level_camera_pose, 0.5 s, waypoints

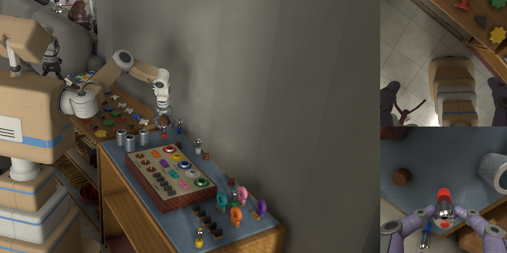R -70 981 1879, 6 97 21, -96 0 29, 24, tips 0 -19 145, 0 22 146. L -627 824 1920, 0 100 0, 97 0 -23, 126, tips 0 75 146, 0 -74 147. Base. Camera 1079, 3 46 89, 100 -6 0
R482745720506597521404500529024t500500500i500500500 L343706730500600500597500477126t500500500i500500500 B500500500

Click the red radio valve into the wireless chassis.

R486733699511598519414501550009t500528485i500459476
